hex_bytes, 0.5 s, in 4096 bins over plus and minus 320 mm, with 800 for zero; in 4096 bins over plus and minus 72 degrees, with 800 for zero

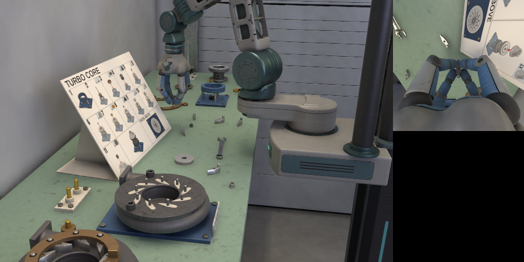R -73 445 1490, -1 100 0, -54 -1 84, 14, tips 0 -16 157, 16 0 157, 0 17 157, -17 0 157. Base. Camera 555, 0 35 94, 100 -1 0

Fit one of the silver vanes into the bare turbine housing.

A575487F17F780033AFFF800800800800800800800800800800800800800800800
